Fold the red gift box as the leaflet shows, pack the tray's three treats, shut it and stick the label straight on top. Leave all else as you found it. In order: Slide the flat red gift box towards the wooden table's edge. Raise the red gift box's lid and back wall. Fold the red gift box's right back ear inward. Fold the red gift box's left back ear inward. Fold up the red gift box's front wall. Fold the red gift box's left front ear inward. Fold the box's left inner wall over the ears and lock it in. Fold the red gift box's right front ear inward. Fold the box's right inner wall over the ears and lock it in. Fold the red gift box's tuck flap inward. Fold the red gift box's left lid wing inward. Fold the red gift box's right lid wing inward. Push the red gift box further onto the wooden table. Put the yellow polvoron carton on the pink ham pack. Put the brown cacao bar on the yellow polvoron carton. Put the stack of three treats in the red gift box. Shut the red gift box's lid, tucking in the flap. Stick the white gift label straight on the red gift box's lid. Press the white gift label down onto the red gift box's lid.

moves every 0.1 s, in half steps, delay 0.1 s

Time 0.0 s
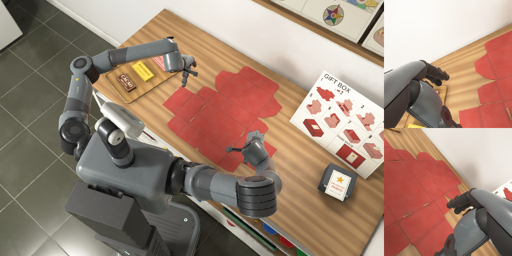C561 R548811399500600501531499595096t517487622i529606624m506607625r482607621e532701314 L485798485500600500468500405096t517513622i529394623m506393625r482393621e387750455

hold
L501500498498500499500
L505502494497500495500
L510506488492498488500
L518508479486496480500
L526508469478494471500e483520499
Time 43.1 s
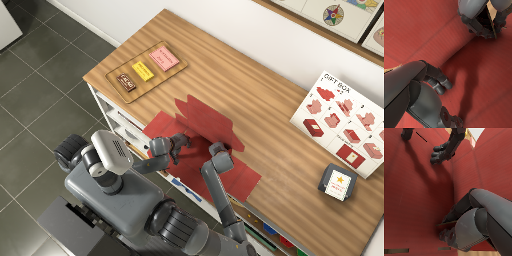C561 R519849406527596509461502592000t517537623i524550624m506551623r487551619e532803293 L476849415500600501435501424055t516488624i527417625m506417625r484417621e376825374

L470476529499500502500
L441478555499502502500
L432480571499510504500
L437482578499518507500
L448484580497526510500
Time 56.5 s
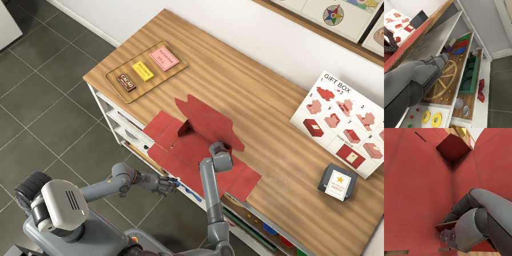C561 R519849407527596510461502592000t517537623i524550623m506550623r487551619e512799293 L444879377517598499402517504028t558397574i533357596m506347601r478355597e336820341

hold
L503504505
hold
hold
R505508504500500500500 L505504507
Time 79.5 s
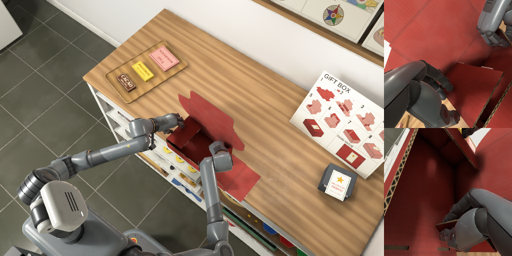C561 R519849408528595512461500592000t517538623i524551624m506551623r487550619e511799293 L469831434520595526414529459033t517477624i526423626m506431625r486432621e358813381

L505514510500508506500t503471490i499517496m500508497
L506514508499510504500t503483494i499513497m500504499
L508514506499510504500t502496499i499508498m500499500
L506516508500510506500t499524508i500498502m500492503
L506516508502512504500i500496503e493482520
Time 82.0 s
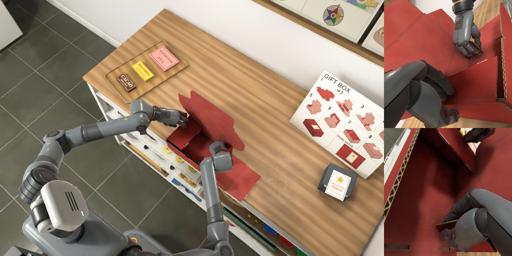C561 R519849408528595512461500592000t517538623i524551624m506551623r487550620e511798293 L473832438531593517405529513026t517474623i525432624m506432625r486432621e355793400

L501512514490536505500
L504512514488538505500
L504514514488538505500i500504500
L505516512488538505500
L505520512489538507500
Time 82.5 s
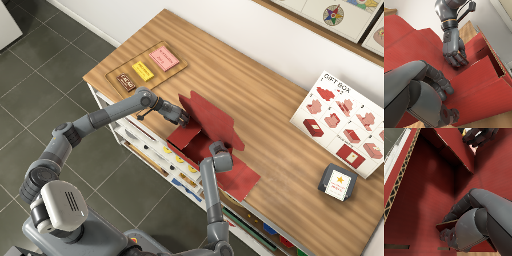C561 R519849408528595512461500592000t517538623i524551624m506551623r487551620e511798292 L474832441533594499414530542026t517474623i526431625m506433624r486432621e367788404

L507522511489534507500i500503499
L505524507491526508500
L502526504494514508500m500498502
L499524504
L496522505
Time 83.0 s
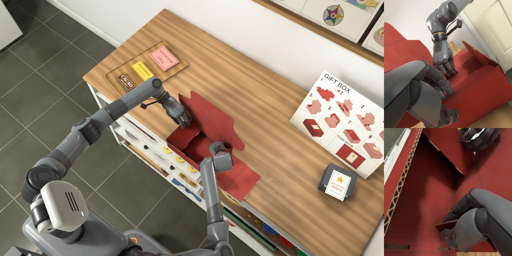C561 R519849408528595512461500592000t517538623i524551624m506551623r487551620e511798293 L475834441527595482427533560025t517474623i525433624m506431625r486432621e388780405

L496518505
Li500501500
Lm500502500
L499520504499502502500
L500530503496502502500i500501501m500503500
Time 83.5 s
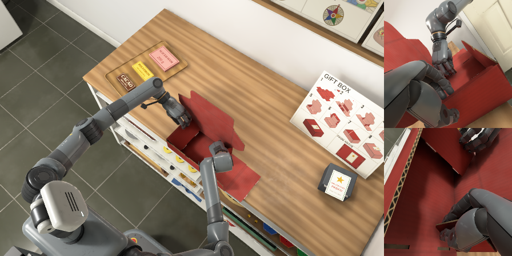C561 R519849408528595512461500592000t517538623i524551624m506551623r487551620e511798293 L475835441527595482427532560026t517474623i525433624m506430625r486432621e389780405

L504540501495500506500
L506544500502500513500
L507540498512500520500m500504499
L507534498518500525500
L506530500521500525500i500502499
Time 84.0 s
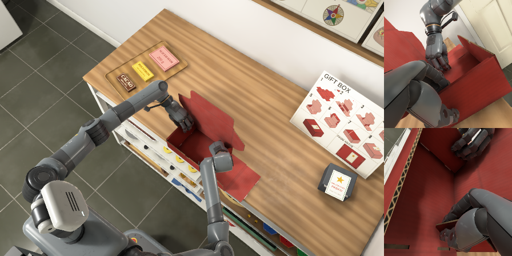C561 R519849408527595512461500592000t517538623i524551624m506551623r487550620e511798292 L477842440520597483425526560026t517474623i525432625m506431625r485431621e396779403

L508526499521500525500r500501500
L508522499519500524500
L504508501513500516500
L499492504m500502499
L498492506
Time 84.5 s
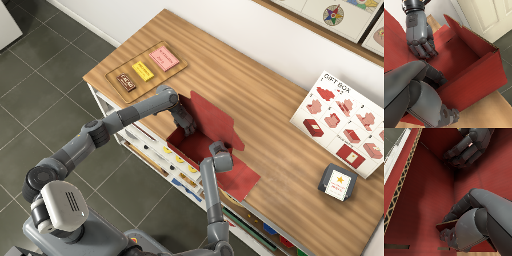C561 R519849408527595512461500592000t517538623i524551624m506551623r487550620e511798292 L478846439499600500422500563025t517474623i525433625m506432625r486432621e397780402

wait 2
Lt500498500i500501500m500502499
Lt500496500i500501500m500501500
Li500501500
Lt500497500i500501500m500501500
Lt500496499i500505499m500503499r500502499
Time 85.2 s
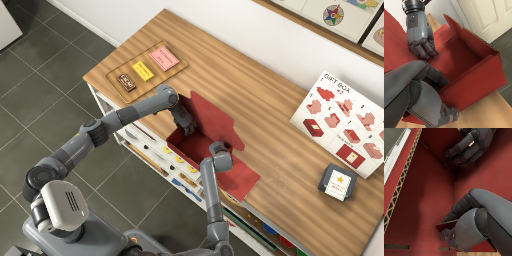C561 R519849408528595512461500592000t517538623i524551624m506551623r487550620e511798292 L477845440499600500422499562024t517472623i525432625m506431625r485431621e396779403

Lt502483495i499512497m500507498r500504499
Lt503472489i498519494m500511496r500505499
Lt504470487i498520493m500511496r500505499
Lt504469487i498520493m500512496r500505499
Lr500505499
Lr500505499
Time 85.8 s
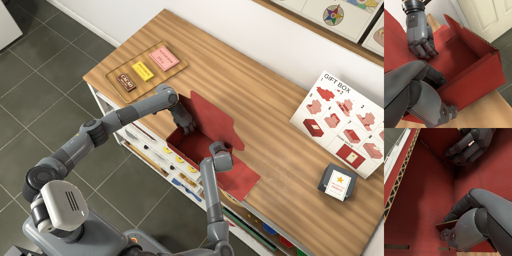C561 R519849408528595512461500592000t517538623i524551624m506551623r487550620e511798292 L477845440499600500422499562014t517467622i525437624m506435624r486434621e395779403

Lt504472488i499516494m500508497r500504499
Lm500506498
Lt504474488i499514495r500502500
R496534492496500502500 L511498496
Lr500502500
Lt504473487r500502499
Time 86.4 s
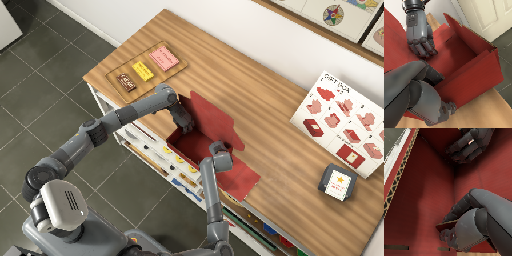C561 R519849408528595512461500592000t517538623i524551624m506551623r487550619e511799292 L476846441498600500422499562004t517462622i524443623m506441623r486439620e395779403

Lr500503499
hold
R496532492t503525489i499486493m500495497 L510498498
R496528492t501509497i500495498m500498499r500499500
R496522492t500499500i500501500m500501500r500501500
R496516492t500499500i500501500m500501500r500502500
R497510495t500499500i500502500m500502500r500503500 L508500496
R498502496t500499499i500504500m500503500r500503500 L507508498
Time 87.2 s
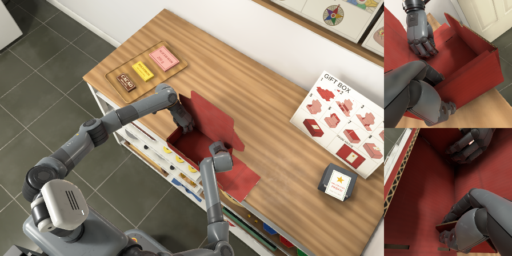C561 R519849407528596511461501592000t516534623i524551624m506552623r487551620e511798292 L477846441498600500422499562004t516462622i524443623m506441623r486440620e395779403

R497496497t500496500i501510501m500507501r499507500 L504520498
R500490500t501490500i501516501m500513501r499509500 L501528498
R503488503t501489500i501514501m500514501r499514501 L500538500i499512495m500506497
Rt500493500 L499548502i499514494m500506498
Rr499507501 L499556502
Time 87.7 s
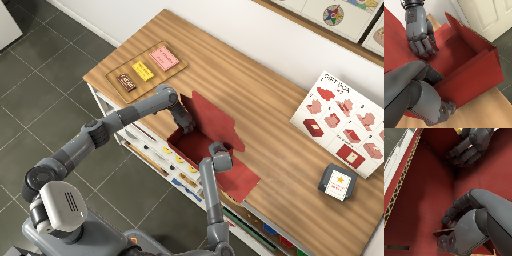C561 R518846406527596510461501592024t517525623i525566624m506565624r486563620e511798292 L477846441500600500422500563003t516462621i524443623m506441622r486440620e398779402

L499554502
hold
hold
R503504505
L497536500
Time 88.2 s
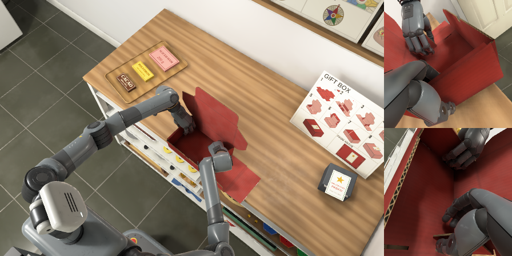C561 R518846406527596510461501592031t516522623i526569625m506569624r485569621e511798292 L477849441500600500422500563003t516461621i524443623m506441623r486440620e400779400

hold
R505508507
R505508510
hold
hold
hold
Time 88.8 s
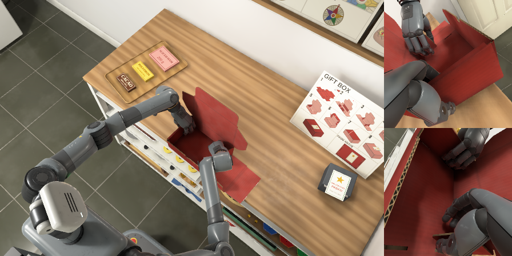C561 R518846406527596510461501592031t516522623i526569625m506569624r485569621e511798292 L477849441500600500422500563003t516461621i524443623m506441623r486440620e400779400

R503484505 L497520500
R503460505 L497506500
R498442499 L493504496
R491434492 L488506490e467508511
R488432487 L484506484
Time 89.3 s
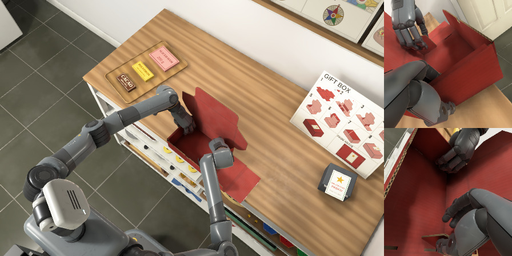C561 R518837406527596510461502592031t516522623i526569625m506569624r485569621e513796291 L477849440499600500422499563004t516461621i525442623m506440623r486439620e397780402

R488436487 L484506484
R492462494t500502500 L489506491
L495506496
R502502501
hold
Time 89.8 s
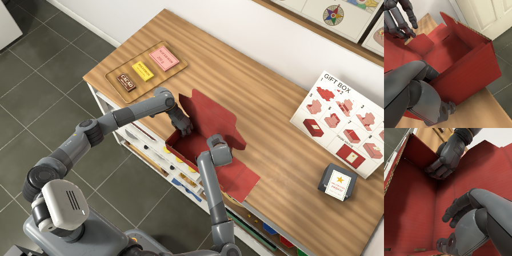C561 R516826404527596510461502592029t516524623i526569625m506569624r485569621e516792290 L474849438499600500422499562004t516461621i525442623m506441623r486440620e390782404

hold
hold
R498500499
R497498497
R497496497
hold
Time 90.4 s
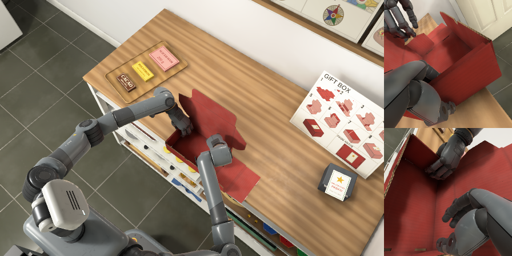C561 R515825404527596510461502592029t517524623i526569625m506569624r485569621e516792290 L474849438499600500422499562004t516461621i525442623m506441623r486440620e390782404

hold
hold
R496500458496502505500t500498500i500502500m500503500r500503500 L493502489497498503500t502485494i499509497m500504499r500501500
R492498417492504509500 L489498483495496506500t500499500i500501500m500501500r500501500
R490496403491504511500i500502500 L490498484t500501500i500499500m500499500r500499500
R490494403489504509500 Lt500501500i500499500m500498500r500498500
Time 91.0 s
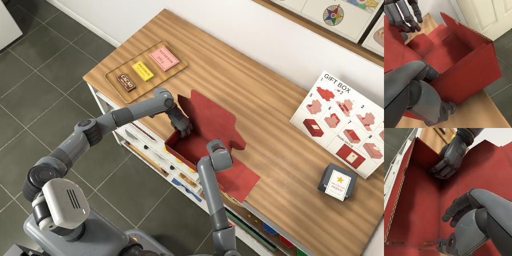C561 R514825392523597506463503593033t516522623i526571625m506572624r485572621e518792278 L473848436497600497421499561006t516463622i525441624m506440623r486440620e387783404

R489496404489504509500 Lt500501500i500498500m500497500r500497500
R491498406488504511500 L500500500t500502500i500498500m500497500r500497500
R492498404488504511500 Lt500510500i501491500m500492500r499492500
R490498403489504509500 Lt500517501i502484500m500486501r499487501
R489500404491504511500 Lt501520501i502481501m500484501r499485501
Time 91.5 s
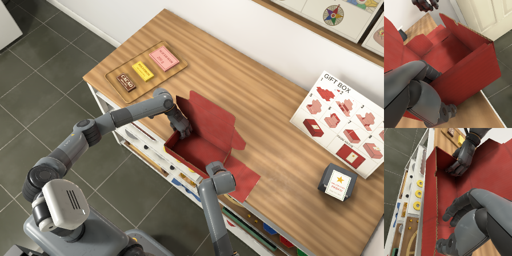C561 R512824368515599497465508593033t516522623i526572625m506572624r485572621e518788259 L473848436496600497421499561015t516467622i525436624m506435623r486435620e387783404

R489502404490504512500 Lt501520501i502481501m500482501r499486501
R489510404488504511500 Lt500519500i502483500m500481500r499484500
R488522412489502509500 Lt500519500i501485500m500481500r498482500
R489546433492502506500 Lt500518499i502484499m500482500r498480499
R492564457495502503500 Lt500513499m500489500
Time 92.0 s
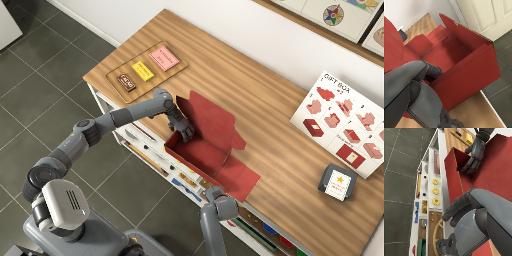C561 R509827342506599489468513594033t516522623i526572625m506572624r485572621e513779236 L473848435496600497421499561075t516498623i528407625m506406625r483409622e387783404

R497546479
Li500499500r500498500
hold
hold
R498500499
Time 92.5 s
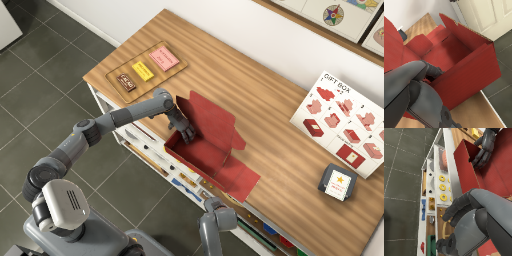C561 R508835336504599486468514594033t516522623i526572625m506572624r485572621e510780232 L473848436496600497421499561096t516511622i529396624m506396625r482396621e387783404

hold
L498498499
L497498497
L497498497
hold
